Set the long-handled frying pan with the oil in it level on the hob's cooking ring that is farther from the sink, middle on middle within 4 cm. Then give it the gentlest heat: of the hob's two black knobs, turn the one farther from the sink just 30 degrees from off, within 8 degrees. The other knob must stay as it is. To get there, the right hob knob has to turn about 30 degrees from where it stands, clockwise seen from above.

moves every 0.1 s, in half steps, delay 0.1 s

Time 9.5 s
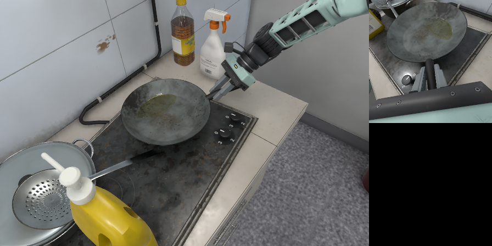C550 R516650402431569476467500595021e593552361

R489532540
R490530527
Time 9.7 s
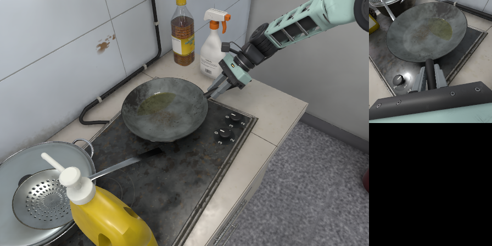C550 R515654407431569477468500595021e592559364

R495528516
R498524503
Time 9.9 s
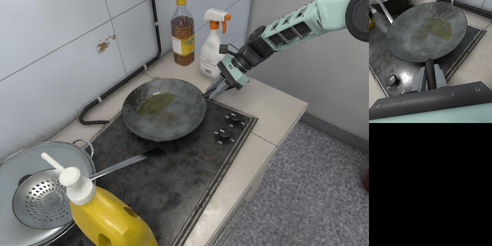C550 R514658409431569477468500595021e591564366

R501518498500500504500
R501510498
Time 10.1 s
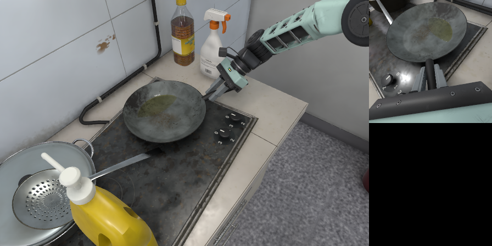C550 R514661410431569477468500595021e590567366

R500504500
R498500499498500503500
